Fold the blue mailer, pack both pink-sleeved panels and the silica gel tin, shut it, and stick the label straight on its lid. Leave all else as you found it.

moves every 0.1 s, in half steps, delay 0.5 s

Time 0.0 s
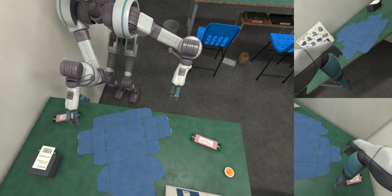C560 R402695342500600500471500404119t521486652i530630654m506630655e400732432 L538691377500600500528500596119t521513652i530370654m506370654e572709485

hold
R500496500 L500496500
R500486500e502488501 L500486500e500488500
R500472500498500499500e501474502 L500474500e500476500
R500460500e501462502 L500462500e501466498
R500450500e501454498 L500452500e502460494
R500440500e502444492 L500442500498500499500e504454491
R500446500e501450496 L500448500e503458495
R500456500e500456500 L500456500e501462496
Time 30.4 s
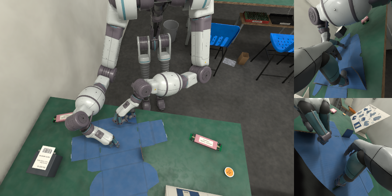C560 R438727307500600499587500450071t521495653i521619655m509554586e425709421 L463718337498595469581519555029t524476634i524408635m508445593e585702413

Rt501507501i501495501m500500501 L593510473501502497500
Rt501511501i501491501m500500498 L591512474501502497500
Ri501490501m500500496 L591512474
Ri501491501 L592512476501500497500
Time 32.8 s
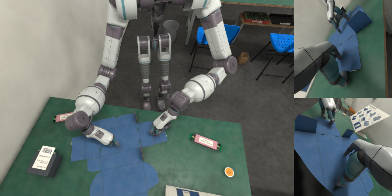C560 R438727307500600499587500450071t521495653i521619655m509555580e425709421 L518730323506596471585510553030t523477635i524408635m508445593e624691420

Rm500500503 L443470486t503493495
Ri501500501m500500503 L435480483t504492495e457502467
L440492483t505493497
Rm500500502 L476496491t505497499
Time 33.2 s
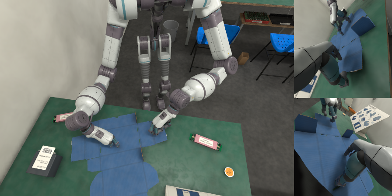C560 R439727307500600499587500450072t520495653i521619655m509554585e425709421 L516724323506596471585510552032t523479636i524408635m508445593e623690418

R497534499502500499500t501503500i500498500 L521494502t505500502
Rt500506501i500494501m500500499 L557510509t504501503
Rt500507501i500492501m500500496 L570532510t499503503
Rt500506501i500494501 L556556507t497504503
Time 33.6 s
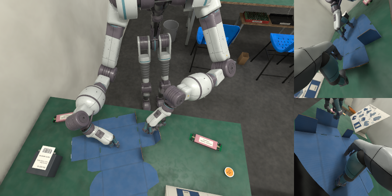C560 R438727307500600499587500450071t520495653i521619655m509554589e425708421 L506715321506596471585510552025t523472629i524408635m508445593e617688411

Rt501505501i501496501m500500496 L532566503
Rt501504501i501497501 L503562497t498502501
Rt501503501i501498501m500500499 L481550491
Ri500498500m500500502 L465524490
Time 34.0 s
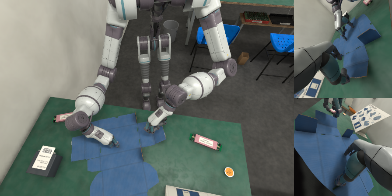C560 R438727307500600499587500450071t521496653i521620655m509554589e425708421 L514717323506596471584510553025t528472632i524408635m508445593e623688415

Rt500505501i500496501 L457502489
Rt500508501i500493501m500501500 L457482489
Rt500509501m500500496 L458474490
Ri500492501 L461472487505502502500
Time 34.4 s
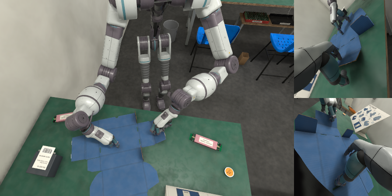C560 R438727307500600499587500450071t521496653i521619655m509554585e425708421 L518727323506596471584511553028t525475633i524408635m508445593e625690420

Rt501510501m500500496 L461474487508504503500
Rt501509501i501493501m500500497 L466478489509504505500
Rt501508501i501494501m500501497 L470478492509504505500
Rt501506501i501496501m500501499 L474474492509504505500
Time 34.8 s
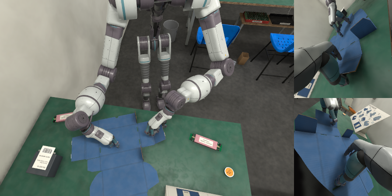C560 R438727307500600499587500450071t521496653i521619655m509555586e425708421 L509726322506596471584511553028t524475633i524408635m508445593e619692417

Rt500505501i500497501m500500502 L476470491511504504500t500499499
Rt500504501m500499504 L474464490511504506500
Rt500503501i500498501m500499505 L469458490512506508500e483478464
Ri500498500m500500505 L455458488514506507500e472478458
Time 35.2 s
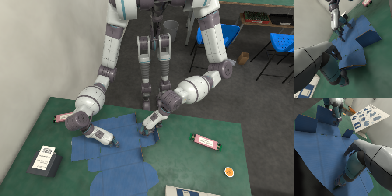C560 R438727307500600499587500450071t521495653i521619655m509555581e425708421 L501719320502597477585510551028t524476634i524408635m508445593e612690409

Rt501506501i501496501m500500503 L440460483511504506500e455480454
Rt501509501i501493501m500500499 L430470481511504506500
Rt501512501i501490501m500500496 L426480481511504504500
Ri500490501 L423488480508504503500
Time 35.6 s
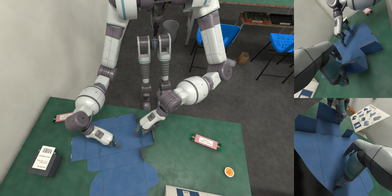C560 R438727307500600499587500450071t521495653i521619655m509555583e425708421 L497712320498598483587510549028t524475633i524408635m508445593e610688404

Rt500510501i500491501m500500496 L426496481506502504500
Rt500508501i500494501m500501497 L452502487
Rt500506501i500495501m500501498
Rt500505501i500496501m500500501
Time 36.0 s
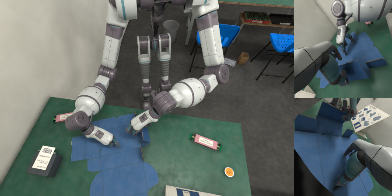C560 R438727307500600499587500450071t521496653i521619655m509554586e425708421 L484704317493599491588510546028t524475633i524408635m508445593e601683395

R500534500t500504501i500497501m500499504 Lt500500501
Rt501503501i501498501m500499505
Ri501499500m500500505
Rm500500504
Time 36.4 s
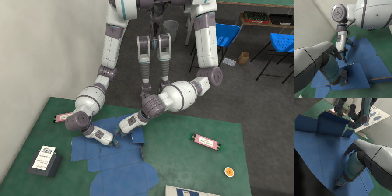C560 R438727307500600500587500450072t521496653i521620654m509555580e425708421 L472702315491599495588510546028t524475633i524408635m508445593e589681389

Rt501505501i501496501m500500502 L497504493t501500500
Ri500497501m500500499
Rt500504501m500500499 L498504495
hold
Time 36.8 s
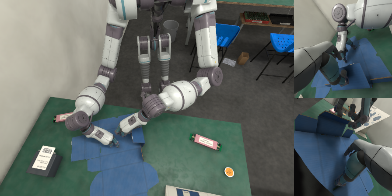C560 R438727307500600499587500450071t521495653i521619655m509554585e425708421 L472702315491599495588511546028t524475633i524408635m508445593e589681389

Rt501506501i501495501m500500499
R498522501502498499500t501505501i501496501m500499500 L510488498500498500500t499504504i499497504
R498500501501492497500t501502501i501500501m500500503 L533460500500494500500t499506507i499496506
R485474507500484496500t501503500i501498500m500500507e483490488 L547434503500490500500t498504504i499498503
R461446520498476495500t500505499i500495499e444474492 L546426505502486499500t499506508i499497506
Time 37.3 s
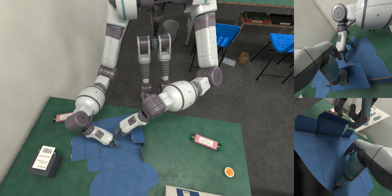C560 R438727307500600499587500450071t521495653i521619655m509554586e425708421 L472702315491599495588511546028t525475633i524408635m508445593e589681389

R433444532497472493500t500508499i500493499e390452510 L511440504504484498500t497509511i498496509
R413470541499472492500t500510499i500492499e375444524 L453470499505480496500t498508513i498491514
R401496543501472493500t500510500i500491500e381442532 L422516498506476493500t500506508
R400504541501472493500t500510496i500490495e388436533 L436560498506476493500t502507504i500490505
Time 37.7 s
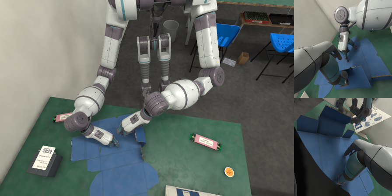C560 R437725308501600500590499456068t522498654i522618656m509554589e424708419 L478694315491599494586511549035t523480639i523405640m508445593e594680389

R402500540501474493500t501511488i501490489e398434531 L461586500504478494500t502508501i500489501
R407498542499474494500t502511483i502490484e405428528 L476598506502478495500t502511500i500487500
R428498535499480494500t502508485i503491485e434446519 L482600508502478495500t502510500i500491500
R464500517501490497500t501504491i501496492 L477600508502478495500t498507500
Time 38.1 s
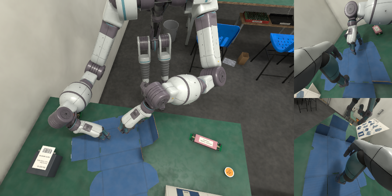C560 R424716315505600498596495473055t522507653i522610655m509554593e406700422 L475686316493600496580508560048t521489651i521397652m508445593e591677386

R491506504t501505495i500499501 L481582506503484497500
Rt500510497i500495503m500500497 L492544501
Rt499499501i500500499m499500500 L500510500
R503502501500500500500t500502502i501495496m500500498
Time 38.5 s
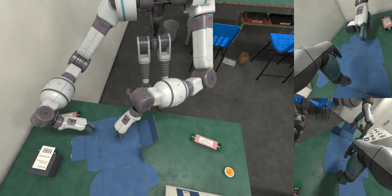C560 R403716324510599498599490494032t524522637i524594639m509554593e381683429 L466706316498600499567502574066t524500653i521382655m508445593e579685390

Rt500495500i500504498m500500502
Rt500497500i499502500
Rt500498499i500502500
R500504500i500500499 L501500502
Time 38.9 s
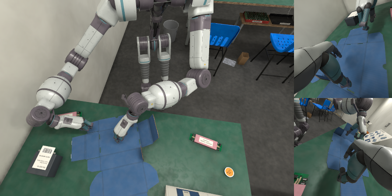C560 R401716324510599499599490495023t524529633i524590639m509554591e380683429 L464716316500600500562500578070t522504653i521381655m508445593e575688394

R501504502 L502500504
L500500504
hold
hold
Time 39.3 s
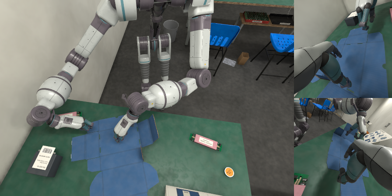C560 R401716324510599499599489495028t524525634i524592636m509554593e380683429 L464716317500600500562500578070t521504653i521381655m508445593e576688394

hold
R500528500 L500540500
R503552501 L500574500
R503562503 L501572502
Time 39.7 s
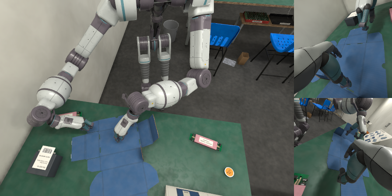C560 R401716324510599499599490495027t524525633i524592635m509554593e380683429 L464716317500600500562500578070t521504653i521381655m508445593e576689394

R502554499 L500540500
R503548501 L502528499
R508538503 L503532501
R510522502 L503534501
R512514501 Li501498500
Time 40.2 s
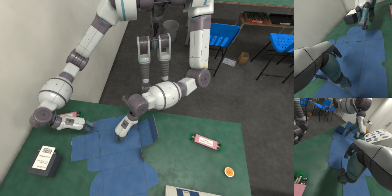C560 R402724324511599500599489495027t524525633i524592635m509554593e382685430 L464726318500600501562500578070t521504653i521381655m508445593e575692397

R515512500
R517512499 Li502498500
R517512499t502499501
R515512500 Lt501500501
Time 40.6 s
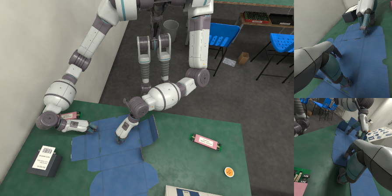C560 R403732325510599499599490495027t523525633i524592635m509554593e384687431 L463728317499600500562501578070t521504653i520381655m508445593e575692398

R513512499 Lt502500501i503498500
hold
Rt503501501 Lt502500500
Lt501499500i501502500m500500499
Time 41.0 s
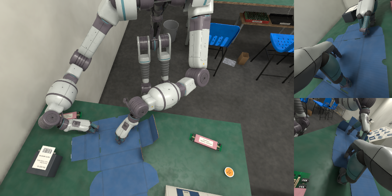C560 R405732325509600499599491495027t523525633i525591635m509554593e384687432 L463728317499600500562501578070t520504653i520381655m508445593e575692398

R505512498 Lt501494501i501507501m500500497
R504510498 Lt501489502i501512502m500501496
R504506498t503502500 Lt501490501i501510502m500500496
R504498498 L504534500501500497500t501492501i501507501m500500496
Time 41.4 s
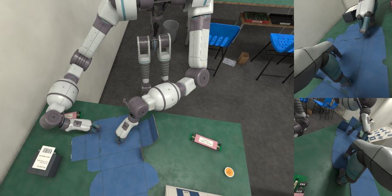C560 R406732326509600499599491495029t523523633i525591635m509554593e384688432 L463728317499600500562501579070t521504654i521381655m508445593e575692398

R505488498t503502500 Lt501491501i502509501m500500496
R508478499 Lt501490501m500500496
R513472501t503503499 Lt501491501i501507501m500500496
R523466503t503504498 Lt501493501i501505501m500500496
R533462505 L505534502t501494501i501503501m500500496
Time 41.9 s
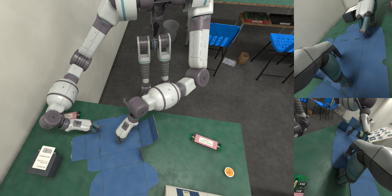C560 R406731326509600499599491495029t524524634i525591635m509554593e384688432 L463728317499600499562501578070t520504653i520382655m509446588e575692398

R543466507t503506497 Lt501495501i501502501m500499499
R551476510t503506497 Lt501496501i501501501m500500502
R557488509t503506497 Lm500500504
R560502510 Lt502497500i502500500m500501505
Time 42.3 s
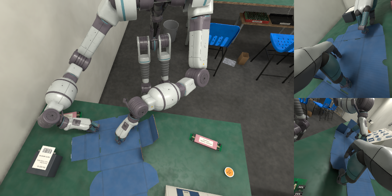C560 R407726326510600499599490495030t524522635i525591635m509554593e383687432 L463728317499600499562501578071t520505653i520383655m509445584e575692398

R560520510501502493500 Lt502495501i502504501m500500503
R560534510500502491500e534536517 Lt502493501i502507501m500500499
R557544509500500485500t500495505 Lt501494501i501506501m500500497
R552540507499500478500t499495505 Lt501496501i501504501m500500497
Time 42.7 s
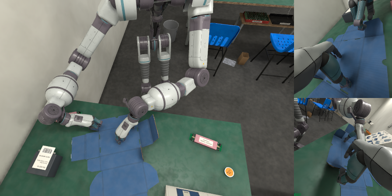C560 R414716327509600499600491495027t524526631i525591635m509554593e382686432 L463728317499600499562501578070t520504653i520382655m509445583e575692398

R542540505499500474500t498495504 Lt501497501i501503501m500500499
R536546506500500476500 Li501501501m500500501
R521532502500502485500t498497501 Lt501498500i501501500m500500503
R505514498 Lt501495501i501504501
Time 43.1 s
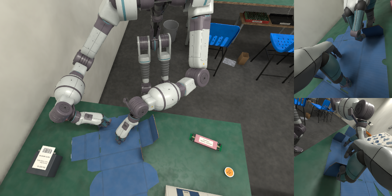C560 R429721330514599499599486495024t527529631i525592635m509554593e389693435 L463728317499600499562501578070t521504653i520381655m509446585e575692398

R501508497 Lt501491501i501508501m500500499
Li501507501m500500496
R497506497 Lt501493501i501506501
R479492503501498508500 Li501505501m500499497
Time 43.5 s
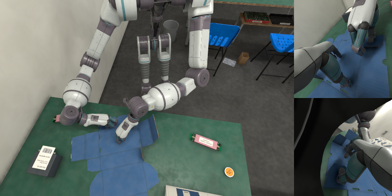C560 R437727332529596498596471495028t525524634i525592635m509554593e396699439 L463728317499600499562501578070t521504653i520382655m509446585e575692398

R460480509501498517500t499499500 Lt501495501i501504501
R449478514500494520500 Lt501496501i501502501m500500501
R450490520501486517500t500500499 Lt501497500i501501500m500501503
R453500521502480514500 Lm500501504
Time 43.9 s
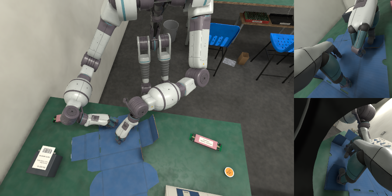C560 R437727332529596498596471494028t524524634i525592635m509554593e396699439 L463728317499600499562501578070t520504653i520382655m509446582e575692398

R456508524501478513500t501501500 Lt501494501i501504501
R466510537501486508500 Lt501494501m500499500
R483510545t500501500e490500542 Lt501495501i501502500
R512512536 Lt501496501i501501500m500500501
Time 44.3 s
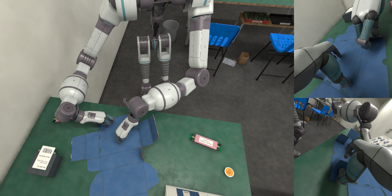C560 R427723336516599499599484500029t523524634i525592635m509554593e388693440 L463728317499600499562501578070t521504653i520382655m509445583e575692398

R534514517502498499500 Lt501497501i501501500m500501502
R530512498 Li501501501m500501503
R511506486 Lm500500503
R501500482 Lt501498500i501500500m500500503
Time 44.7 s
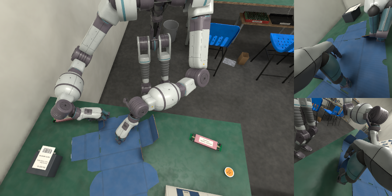C560 R420724343510599500599490510028t524524634i525592635m509554593e383689442 L463728317499600499562501578070t521505653i520382655m508445585e575692398

R501496482 Lt501497501i501501500
R504492480501500497500 Lt501494501i501504501m500500499
R503488479500500496500 Lt501495501i501503501m500500497
R503484477500500496500 Lt501496501i501502501
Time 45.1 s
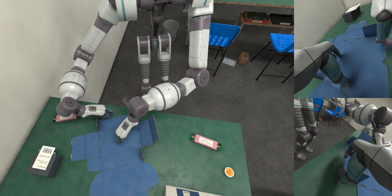C560 R426726346510599501599490510028t524525634i525592635m509554593e384691447 L463728317499600499562501578070t521504653i520382655m508446587e575692398

R502480475500500496500 Lt501495501i501503501
R503480472502500495500t496500499e488484475 Lt501494501i501504501m500499498
R503482472502498495500e475470474 Lt501492501i501506501m500499497
R503480468500498496500t494501499e482476471 Lt501489501i502509501m500500496
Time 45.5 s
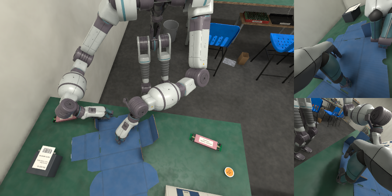C560 R426724343511599501599489510028t526525634i525592635m509554593e384691443 L463728317499600499562501578070t521504653i520382655m508446588e575692398

R505480463501498493500t493501500e500490465 Li502510501m500500496
R507482457501498493500 Li502509501m500500496
R507484453501498493500t493501500 Lt501492501i501507501m500499497
R507490448501498493500t493500500 Lt501494501i501505501m500499499
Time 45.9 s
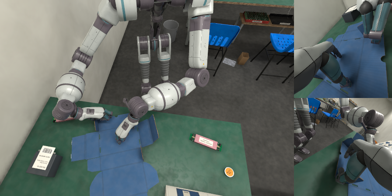C560 R427718339515599502598485509028t528524633i525592635m509554593e382688438 L463728317499600499562501578070t520504653i520382655m508445585e575692398

R508496446 Lt501495501i501504501m500500501
R510502445 Lt501496501i501502501m500501504
R508508446501498497500 Lt501497501m500501505
R508512450t498500501 Li501501500m500501505
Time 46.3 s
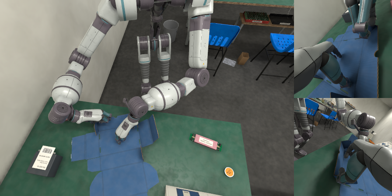C560 R428713333518598501598482509028t525525633i525592635m509554593e382686433 L463728317499600499562501578070t520504653i520381655m509445580e575692398

R508516455t499499501 Lm500500504
R505514472t501499501 Lt501495501i501504501
Li501503501m500499500
Rt502499501 Lt501496501i501502501m500500499
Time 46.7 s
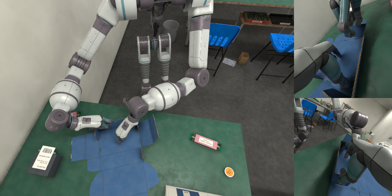C560 R431711321521598502597479510027t521525632i525592635m509554593e386685420 L463728317499600499562501578070t520504653i520381655m509445583e575692398

Rt502499501
Rt503499501 Lt501494501i501505501m500500499
Lt501492501i501506501m500500497
R498506496 Lt501490501i502509501m500500496
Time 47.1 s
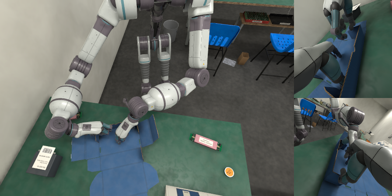C560 R432712316521598502597479510027t521525633i525592635m509554593e389684415 L463728317499600499562501578070t520504653i520382655m508446586e575692398

R499486503502502499500t502498501
R494464507500502500500 Lt501491501i502508501m500499497
R478460501499502503500 Lt501492501i501506501m500499497
R458474490501502502500t500500499e466466498 Lt501494501i501504501m500499499
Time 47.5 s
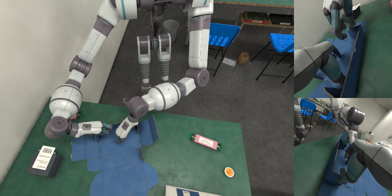C560 R432712316521598502597479510027t523525633i525592635m509554593e389684415 L463728317499600499562501578070t520504653i520382655m509445585e575692398

R438498475502504504500t499501499e460454490 Lt501495501i501503501m500500502
R422518463500504504500e472460482 Lt501497501i501502501m500501504
R417528458500502504500 Lm500501505
R417532458500502504500 Lt501498500i501501500m500501505
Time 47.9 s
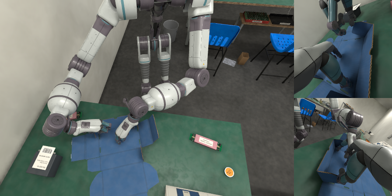C560 R430706317519598501598481509029t525524634i525592635m509554593e386682416 L463728317499600499562501578071t521504653i520382654m509445580e575692398

R417530457500504504500 Lt501496500i501502500m500500504
R417528458501504506500 Lt501493501i501505501m500500501
R417528458499502507500 Lt501494501i501504501m500500498
R420532459499502507500 Lt501495501i501503501m500500498
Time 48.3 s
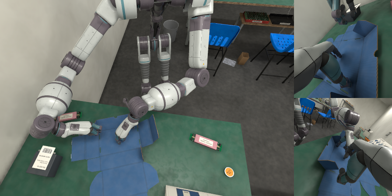C560 R417706312517599501598483507028t524525633i525592635m509554593e380676414 L463728317499600499562501578070t520504653i520382655m509445583e575692398

R431544463499504507500 Lt501496501i501502501
R445558470499502507500 Lt501497501i501501501m500500502
R468572482 Li501500500m500500503
R489576490 Lm500500503
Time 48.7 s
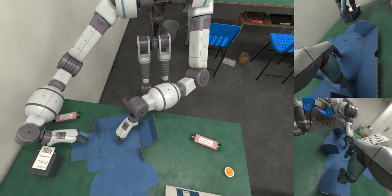C560 R399712304514599501599486505028t524525633i525592635m509554593e380670406 L463728317499600499562501578070t521504653i520382655m508445587e575692398

R498566495 Lt501495501i501504501
R498560496t498497500 Lt501494501i501506501m500500498
R505542498504498494500t498497500 Lt501497500i501506501m500500496
R516512497 Lt501495501i501505501
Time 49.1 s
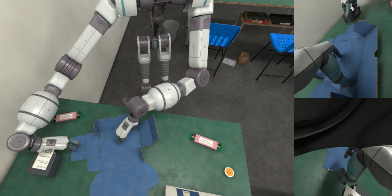C560 R386721297512599500599488504027t525526633i525592635m509554593e383665397 L463728317499600499562501578070t521504653i520382655m509446586e575692398

R522512501 Lt501493501i501504501m500500497
R522512501t500500501 Lt501494501i501503501
R511508500 Lt501496501i501502501
R503504497 Lm500500501
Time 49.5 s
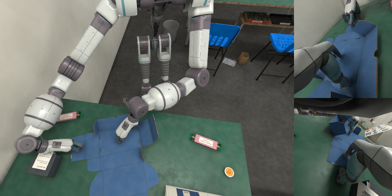C560 R386732297509600499600491503027t525525632i525591635m509554593e386668396 L463728317499600499562501578070t520504653i520382655m509446587e575692398

R501496497t501501501 Lm500500502
R504488498 Lt501494501i501505501
R505480498 Lt501490501i502508501m500500499
R510476498 Lt501486501i502511501m500499497
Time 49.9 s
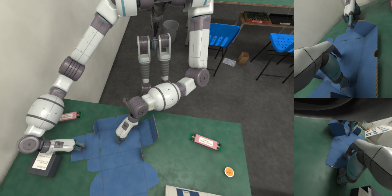C560 R389732298509600500600491503029t523524633i525591635m509554593e386669397 L463728317499600499562501578070t520504653i520382655m509445583e575692398

R521468502t501502499 Lm500500496
R530464504 Lt501488502i502510502m500500497
R539466504t501504498 Lt501491502i501506501m500499497
R549474506 Lt501493501i501504501
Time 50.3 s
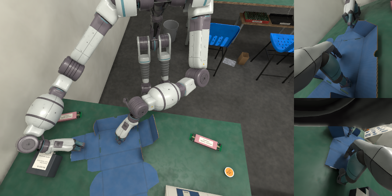C560 R389729298510599500599490503029t524524634i525591635m509554593e386669397 L463728317499600499562501578070t520504653i520382655m509446585e575692398

R556484507t502505497 Lt501495501i501503500m500500501
R554492508t502505498 Lt502494501
R522494501 Lt502495501
R481496493 Lt502497501i502503501m500500502
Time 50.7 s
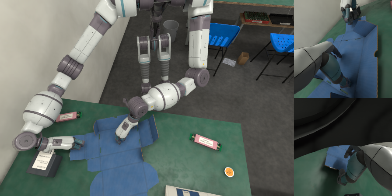C560 R393719299509600500600491504030t523522635i525591635m509554593e383669400 L463728317499600499562501578070t520504653i520383655m509445580e575692398

R444512484 Li501502501m500500503
R430532481t500498501 Lt501498500m500501504
R443556486t499498501 Lt501499500i501501500m500501505
R466568489t499498501 Lt501498500
